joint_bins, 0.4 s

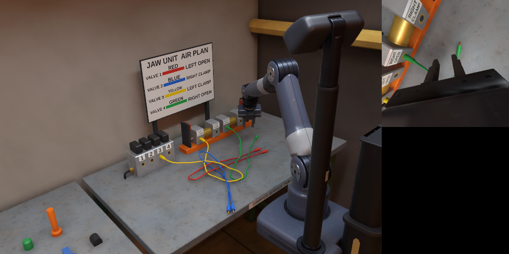R joints 24 43 72 -8 47 22, 588 -260 91, 25 -22 -94, -67 -74 -1, 32. Torso joints 480. Base. Camera -505 933 868, 72 -54 -43, -63 -78 -7

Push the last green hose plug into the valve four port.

135 132 131 107 131 189 73 128 128 128 128
